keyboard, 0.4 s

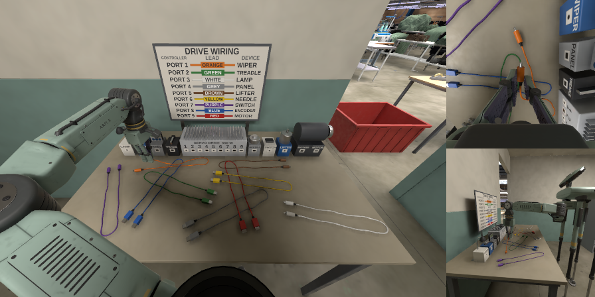R -308 444 478, -1 100 1, 20 0 98, 12. Base. Head 0 40. Camera 545, 0 64 77, 100 0 0

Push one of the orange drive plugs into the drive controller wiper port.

> d53 f2 w10 e33 j1 x12
